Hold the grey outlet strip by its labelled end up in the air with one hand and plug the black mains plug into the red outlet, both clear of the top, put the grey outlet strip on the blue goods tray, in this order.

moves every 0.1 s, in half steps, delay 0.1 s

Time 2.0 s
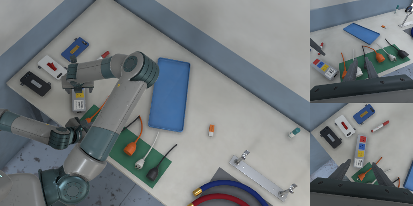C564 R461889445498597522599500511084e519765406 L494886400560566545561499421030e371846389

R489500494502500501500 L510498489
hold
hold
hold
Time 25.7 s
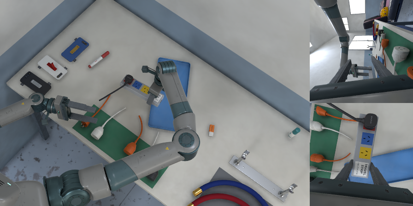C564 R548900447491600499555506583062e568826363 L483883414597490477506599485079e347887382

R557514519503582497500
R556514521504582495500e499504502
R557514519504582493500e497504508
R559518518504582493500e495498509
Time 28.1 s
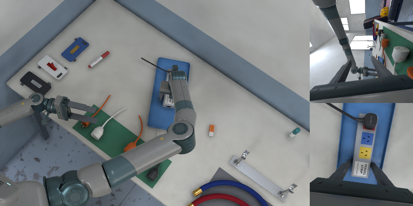C564 R572923456503600509599499486082e565826370 L483883414597490477506599485079e347887381

R498422495
R496408494
R496402494
R498408493
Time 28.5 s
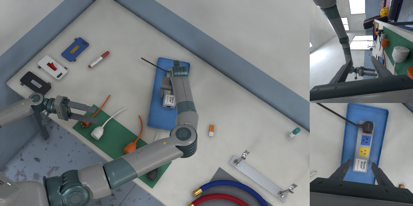C564 R571911456503600509599499486082e567826367 L483883413597490477506599485079e347887381

R499422491
R498448493
hold
hold
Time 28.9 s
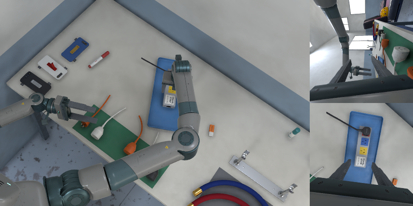C564 R571899456503600509599499486082e568825364 L483883413597490477506599485079e347887381

hold
hold
hold
hold
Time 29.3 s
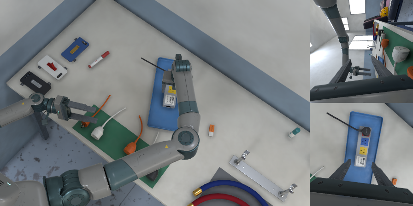C564 R571899456503600509599498486082e568825364 L483883413597490477506599485079e347887381

hold
hold
hold
hold
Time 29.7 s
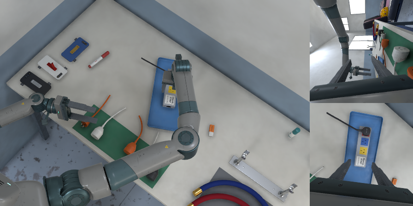C564 R571899456503600509599498486082e568825364 L483883413597490477506599485079e347887381

done
